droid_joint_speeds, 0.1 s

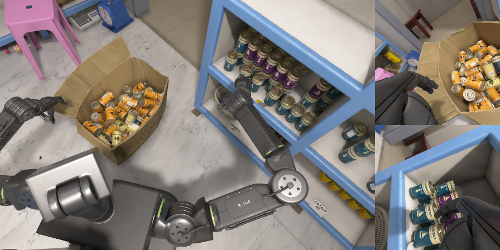R joints 125 62 -120 105 -128 53 -141, 616 -338 613, 37 -37 -85, 92 25 30, 63, tips 13 1 105, 20 77 105, 5 77 105, -8 34 55, -18 33 50. L joints -37 68 46 128 66 -71 22, 398 412 464, 0 0 -100, -100 0 0, 81, tips 13 11 103, 20 -89 104, 5 -89 105, -8 -33 56, -18 -32 51. Torso joints 200. Base. Camera 20 -187 1364, 46 4 -89, 22 -97 7

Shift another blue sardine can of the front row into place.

[0.00, 0.00, 0.00, 0.00, 0.00, 0.00, 0.00, 0.21, 0.000, 0.000, 0.000, 0.000, 0.000, 0.000, 0.000, 0.000, 0.000, 0.000, 0.000, 0.000, 0.000, 0.000, 0.000, 0.00, 0.00, 0.00, 0.00, 0.00, 0.00, 0.00, 0.00, 0.000, 0.000, 0.000, 0.000, 0.000, 0.000, 0.000, 0.000, 0.000, 0.000, 0.000, 0.000, 0.000, 0.000, 0.000, 0.000, 0.000, 0.000, 0.00]
